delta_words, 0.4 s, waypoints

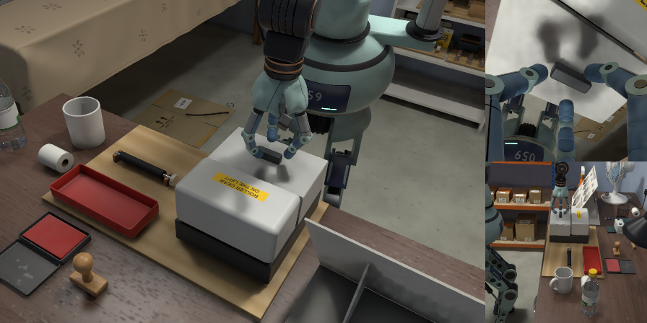R 78 482 607, 0 100 0, -87 0 49, 44, tips 0 -30 146, 26 15 147, -26 15 147. Base. Camera 648, 3 65 76, 100 -5 0

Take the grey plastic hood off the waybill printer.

R down 18 away 1 open 1t500499501i501500500m500500500 B500500500
